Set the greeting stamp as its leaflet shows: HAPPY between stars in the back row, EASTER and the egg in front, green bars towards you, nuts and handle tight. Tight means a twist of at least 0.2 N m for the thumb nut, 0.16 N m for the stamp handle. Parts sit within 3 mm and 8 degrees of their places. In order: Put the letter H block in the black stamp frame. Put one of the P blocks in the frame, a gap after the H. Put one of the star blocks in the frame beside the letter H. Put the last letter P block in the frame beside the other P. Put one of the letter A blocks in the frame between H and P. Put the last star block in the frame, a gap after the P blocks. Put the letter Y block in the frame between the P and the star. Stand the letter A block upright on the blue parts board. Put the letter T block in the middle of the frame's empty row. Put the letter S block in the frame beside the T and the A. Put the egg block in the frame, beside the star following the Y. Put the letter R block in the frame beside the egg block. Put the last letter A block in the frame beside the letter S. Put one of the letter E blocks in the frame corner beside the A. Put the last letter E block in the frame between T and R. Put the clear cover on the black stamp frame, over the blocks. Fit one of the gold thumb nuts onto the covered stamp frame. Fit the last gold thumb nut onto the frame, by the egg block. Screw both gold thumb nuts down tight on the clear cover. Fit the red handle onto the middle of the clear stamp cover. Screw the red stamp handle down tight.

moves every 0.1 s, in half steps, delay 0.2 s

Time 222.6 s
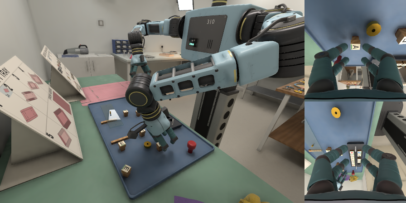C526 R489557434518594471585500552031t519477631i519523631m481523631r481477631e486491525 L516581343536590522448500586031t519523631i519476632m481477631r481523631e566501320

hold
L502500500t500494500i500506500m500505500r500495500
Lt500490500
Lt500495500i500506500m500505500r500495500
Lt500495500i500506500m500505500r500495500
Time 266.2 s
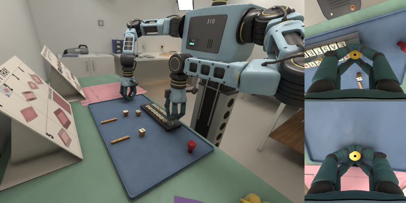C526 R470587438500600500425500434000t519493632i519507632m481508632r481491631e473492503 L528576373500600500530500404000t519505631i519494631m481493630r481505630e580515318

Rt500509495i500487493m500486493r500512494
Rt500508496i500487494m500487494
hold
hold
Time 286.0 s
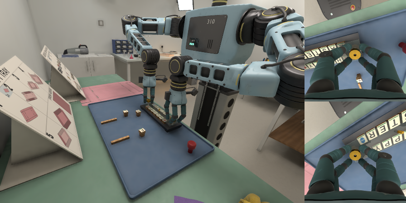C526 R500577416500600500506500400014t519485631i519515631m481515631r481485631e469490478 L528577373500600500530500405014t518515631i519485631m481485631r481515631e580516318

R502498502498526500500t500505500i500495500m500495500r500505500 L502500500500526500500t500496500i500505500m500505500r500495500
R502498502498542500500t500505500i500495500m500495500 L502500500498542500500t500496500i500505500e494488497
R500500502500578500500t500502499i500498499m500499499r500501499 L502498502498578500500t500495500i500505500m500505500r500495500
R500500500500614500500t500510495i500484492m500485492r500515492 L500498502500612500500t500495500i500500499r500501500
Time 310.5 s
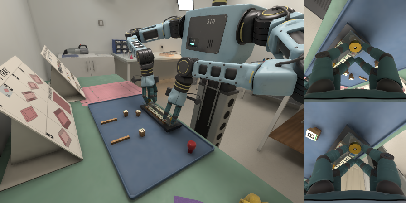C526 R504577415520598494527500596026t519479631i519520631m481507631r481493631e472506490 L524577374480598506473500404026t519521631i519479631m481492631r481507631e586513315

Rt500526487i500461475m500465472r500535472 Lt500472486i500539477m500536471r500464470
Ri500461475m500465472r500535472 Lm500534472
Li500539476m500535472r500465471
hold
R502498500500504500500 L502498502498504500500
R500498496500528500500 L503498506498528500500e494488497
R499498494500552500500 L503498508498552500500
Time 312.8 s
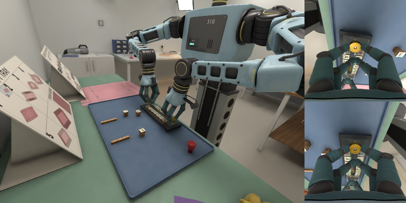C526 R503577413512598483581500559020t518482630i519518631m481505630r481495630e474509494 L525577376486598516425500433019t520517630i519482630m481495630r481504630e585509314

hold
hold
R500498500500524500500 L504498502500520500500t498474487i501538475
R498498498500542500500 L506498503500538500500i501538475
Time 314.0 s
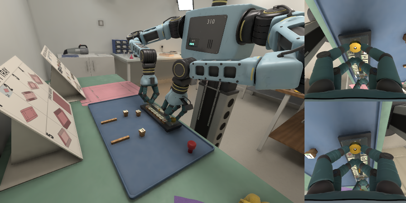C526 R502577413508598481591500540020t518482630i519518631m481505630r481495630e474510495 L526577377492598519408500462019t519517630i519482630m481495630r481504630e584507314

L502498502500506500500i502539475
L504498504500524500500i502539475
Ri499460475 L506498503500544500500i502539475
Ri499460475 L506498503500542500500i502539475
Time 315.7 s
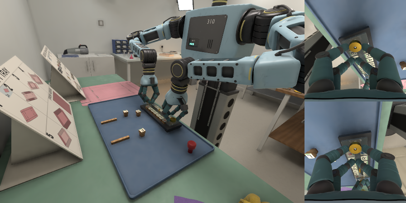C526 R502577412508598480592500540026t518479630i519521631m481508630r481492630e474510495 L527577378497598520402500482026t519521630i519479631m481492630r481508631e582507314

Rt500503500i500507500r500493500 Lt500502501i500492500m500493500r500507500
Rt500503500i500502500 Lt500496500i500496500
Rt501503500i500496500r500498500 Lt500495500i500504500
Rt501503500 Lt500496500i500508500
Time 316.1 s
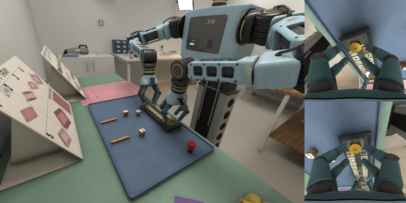C526 R502577412508598481592500540041t518472631i519530631m481523631r481477631e474510495 L527577377497598520402500483046t518530630i519468631m481477631r481524631e582507314

R502496502 L502498502t500496500
R500484502e496486498 L502488502
R500464502 L504476498500498500500
R500438502t500499500 L508468481496484500500
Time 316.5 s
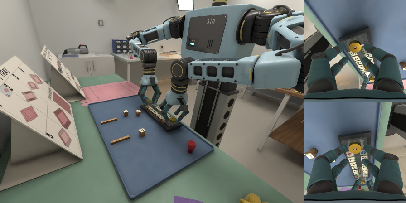C526 R502577412508598481592501540035t519475631i519526631m481524631r481475631e474510495 L527577377497598520402500483037t519526631i519473631m481475631r481524631e582507314

R499418506500498500500 L517470458494466499500t500501500
R487410528498494498500 L529478422487434495500
R470414554491490495500 L541486388483406492500
R450434586487484491500 L549494364480384486500
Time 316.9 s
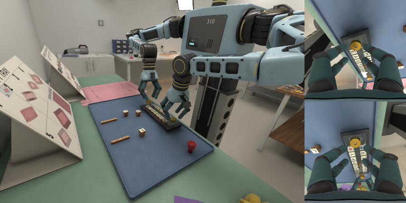C526 R502569413508598480592501540035t519475631i519526631m481525631r481475631e473506496 L528573375495598519403500476033t519524631i519475631m481475631r481524631e585505313

R436456610483480490500 L551498353480376484500
R440476606483482492500 L547500366484386482500
R451488584487486493500 L539502389488406485500e556476500
R470496550 L528510426493438489500
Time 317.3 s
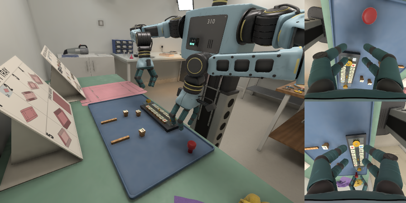C526 R495558423513596475589500546035t519475631i519526631m481525631r481475631e478499513 L534572355494600507431501428034t519525631i519475631m481475631r481524631e600501311

R485498524498496498500 L515514458495466493500
R495500509 L506514481498484496500
L503508494
hold
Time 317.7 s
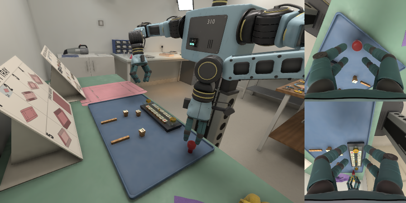C526 R489556434517594471586500552035t519475631i519526631m481525631r481475631e487495525 L539573341499600501466500406034t519525631i519475631m481475631r481524631e607498311

hold
hold
hold
Lt500496500i500504500m500504500r500496500
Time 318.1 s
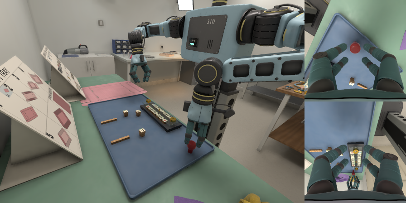C526 R489556434518594471585500552035t519475631i519526631m481525631r481475631e487495526 L540574340500600500468500405034t519525631i519475631m481475631r481524631e607498311

hold
Lt500496500m500504500r500496500
Li500503499m500504499r500496499
Lt500491498i500514496m500514496r500486496
Lt500498499i500504499m500504499r500495499
L502502500t500492497i500512496m500512496r500488496
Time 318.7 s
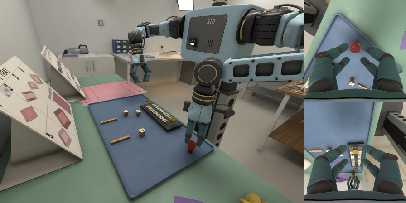C526 R489556434518594471585500552035t519475631i519526631m481525631r481475631e487495526 L540574340500600500468500405026t519521631i519478631m481479631r481520631e607498311

L502508500t500504501i500494502m500494502r500507502
L502516500
L502524502
L502530502t500502501
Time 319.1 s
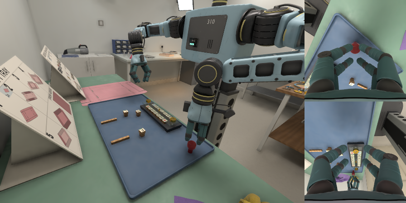C526 R489556434518594471585500552035t519475631i519526631m481525631r481475631e487495526 L540574340500600500468500405011t519515629i519488628m481488628r481511628e607498311

L502528500
L502524500
L502516500
hold
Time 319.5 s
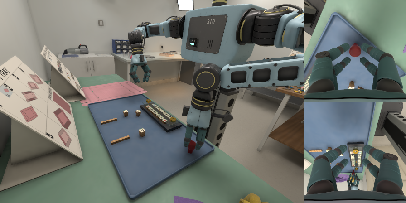C526 R489556434518594471585500552035t519475631i519526631m481525631r481475631e487495526 L540579340500600500468500405024t519520631i519480630m481481631r481520631e606500311

hold
L500500502
hold
hold
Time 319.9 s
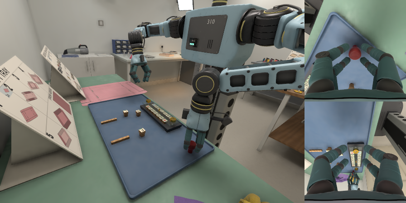C526 R489556434518594471585500552035t519475631i519526631m481525631r481475631e487495526 L540581340500600500468500405024t519520631i519480631m481480631r481520631e606501311

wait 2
Lt500496500i500504500m500504500r500495500
hold
L502500500t500496500m500504500
Lt500495500i500504500m500504500r500495500
Li500504500m500504500r500495500
Lt500495500m500504500
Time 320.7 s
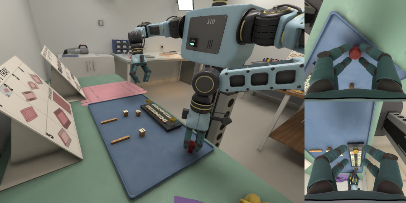C526 R489556434518594471585500552035t519475631i519526631m481525631r481475631e487495526 L540581340500600500468500405017t519516631i519483631m481484631r481516631e606501311

Lt500495500i500504500m500504500r500495500
Lt500495500i500504500m500504500r500495500
Lt500495500m500504500
Lt500501500i500499500m500505500r500495500
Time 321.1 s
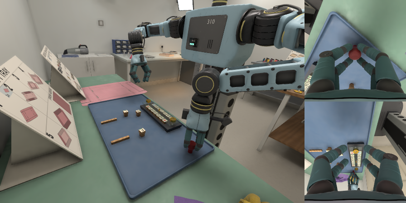C526 R489556434518594471585500552035t519475631i519526631m481525631r481475631e487495526 L540581340500600500468500405008t519511631i519487631m481488631r481511631e606501311

Lm500505500r500495500
Lm500506500
Lt500498500i500502500m500503499r500497499
Lt500494498i500507498m500507496r500493496
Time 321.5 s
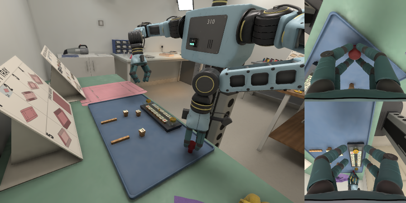C526 R489556434518594471585500552035t519475631i519526631m481525631r481475631e487495526 L540581340500600500468500405006t519510631i519487631m481490632r481508632e606501311

Lt500491497i500512496m500511494r500488494
Lt500490496i500514494m500514493r500486493
Lt500494498i500508497m500509496r500491496
hold
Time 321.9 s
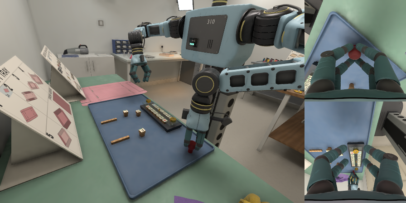C526 R489556434518594471585500552035t519475631i519526631m481525631r481475631e487495526 L540581340500600500468500405002t519508631i519489631m481492631r481506631e606501311

L502492502
L502476502i500507497
L500456504
L499434506
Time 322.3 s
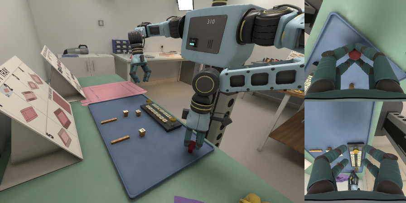C526 R489556434518594471585500552035t519475631i519526631m481525631r481475631e487495526 L540581340500600500468500405000t520506630i519490630m481493631r481505631e606501311

L491426525500494500500
L478432553500484500500t499495497i500509496m500510495r500490495
L460448589500472500500i500510496m500512495r500488495
L446470623500460500500t499494497i500511495m500513494r500487494e378520506
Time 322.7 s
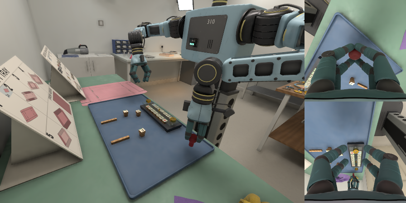C526 R489556434518594471585500552035t519475631i519526631m481525631r481475631e487495526 L539572341500600500469500405000t520506630i519490630m481493631r481505631e607498311

L434484645500452500500e349530519
L430494657500448500500e333534537
L430498661502448500500
L430500663502446502500
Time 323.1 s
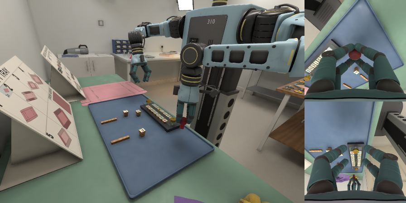C526 R489556434517594471585500552035t519475631i519526631m481525631r481475631e487494525 L531566357500600499487499401000t520505630i519491630m481493631r481505631e591501311

L435500652502450502500
L445500631502458502500
L461504597502470502500
L477510559502482502500
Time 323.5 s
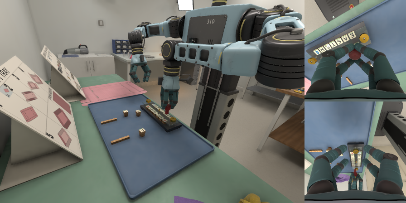C526 R489556434518594471585500552035t519475631i519526631m481525631r481475631e487494525 L520566382501600499516499401000t520505630i519491630m481493631r481505631e565507321

L489512527502490502500
hold
Lt499496499i500507497m500509496r500491496
hold
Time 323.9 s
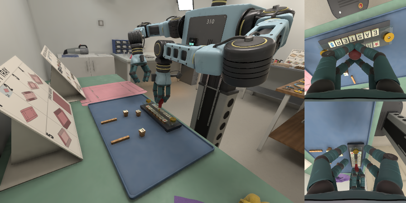C526 R489557434518594471585500552035t519475631i519526631m481525631r481475631e487494526 L514567394501600499529499404000t520505630i519491630m481493631r481505631e555510330

L502500500500500502500
hold
L504500500
hold
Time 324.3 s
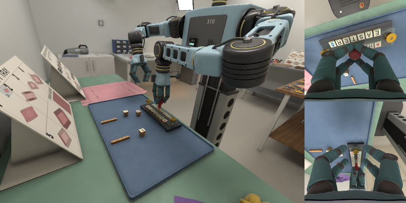C526 R489556434518594471585500552035t519475631i519526631m481525631r481475631e487494526 L514567395500600500530500404000t520506630i519491630m481493631r481505631e555511330

hold
L504502498
L502504498
L502506498
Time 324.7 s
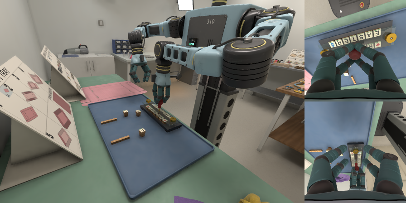C526 R489556434518594471585500552035t519475631i519526631m481525631r481475631e487494526 L514568395500600500530500404000t520506630i519491630m481493631r481505631e555511330

L502508498
L504510498
L504508500
L504506500
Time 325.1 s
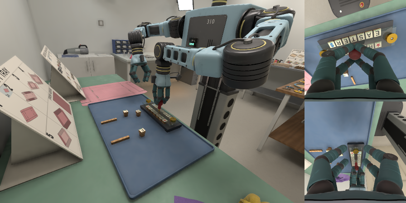C526 R489556434518594471585500552035t519475631i519526631m481525631r481475631e487494526 L514569395500600500530500404000t520506630i519491630m481493631r481505631e555511330

Lt499495497i500509496m500511495r500489494
Lt499494497i500511496m500512494r500488494
Li500511495m500513494r500487494
hold
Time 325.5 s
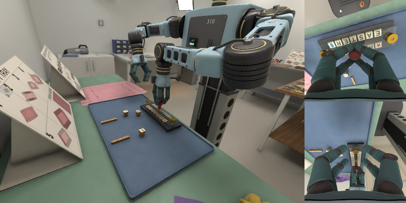C526 R489556434518594471585500552035t519475631i519526631m481525631r481475631e487494526 L514569395499600500530500404000t519505630i519491630m481493631r481505631e556511330

Lt499495498i500509496m500511495r500489495
Lt499496499i500507497m500509496r500491496
hold
hold
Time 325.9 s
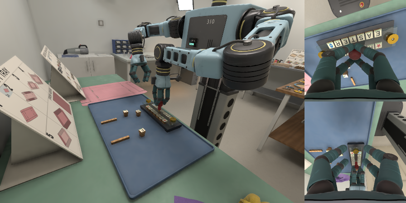C526 R489557434518594471585500552035t519475631i519526631m481525631r481475631e487494526 L514570395500600500530500404000t519505630i519491630m481493631r481505631e556512330

L504498500
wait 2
L502502500500506500500
L502504500500514500500
L502508500500526500500
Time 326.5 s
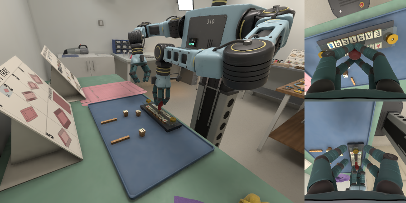C526 R489556434518594471585500552035t519475631i519526631m481525631r481475631e487494526 L514570395500600500530500404000t520505630i519490630m481493631r481505631e556511330

L502508500500542500500
L504506500500578500500
L504504502500614500500
L506502501500640500500t499495498i500509497m500510496r500489495e490470497
